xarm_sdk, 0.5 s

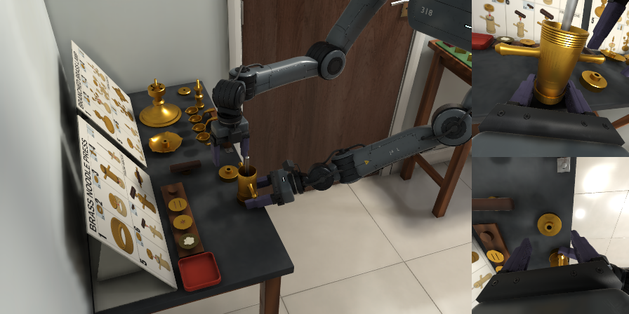R 626 -248 882, 5 3 -100, -98 21 -4, 78. L 639 -142 818, 82 -51 -26, -53 -85 0, 59. Base. Camera 1206 605 1750, -44 -63 -64, -81 59 -2
right.set_servo_cartesian([626.2, -248.2, 882.3, -177.8, 2.0, -101.8])
right.set_gripper_position(703)
left.set_servo_cartesian([639.5, -141.6, 818.1, 179.9, -74.9, -31.7])
left.set_gripper_position(536)
base.move(0.0, 0.0, 0.0)

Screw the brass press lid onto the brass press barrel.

right.set_servo_cartesian([627.4, -259.3, 860.4, -179.8, -0.2, -64.7])
left.set_servo_cartesian([640.3, -141.9, 819.6, 179.9, -75.0, -31.6])
left.set_gripper_position(450)
